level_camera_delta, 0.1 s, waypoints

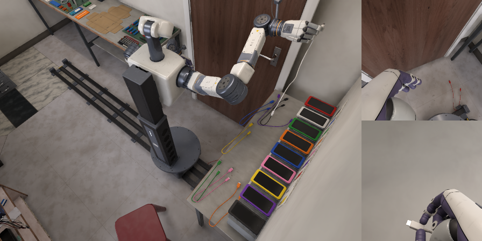R 478 599 759, 97 21 -15, 0 -59 -81, 2, tips 17 34 107, 18 57 108, 6 44 65, -10 43 58, -21 41 52. L -77 1240 1237, 6 74 -67, -68 -46 -57, 96, tips 15 12 123, 21 -106 124, 4 -106 125, -13 -107 122, -28 -104 102. Base. Camera 2104, -9 84 54, 99 10 0

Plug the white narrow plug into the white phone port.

R517505507502501501498t501504498i501495497m500500499r500500500l500501499 B500500500
